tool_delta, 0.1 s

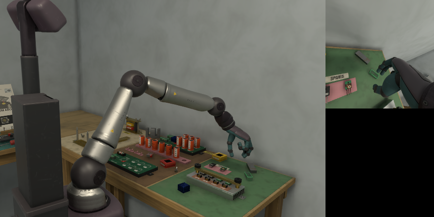R 330 468 1229, -1 100 -1, 100 1 6, 36, tips 15 21 124, 23 73 125, 6 72 125, -10 40 66, -21 39 60. Base. Camera 574, 1 22 98, 100 -2 0

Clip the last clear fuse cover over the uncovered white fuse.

R488536515499500506499t500501500i500500500m500500500r500500500l500500500
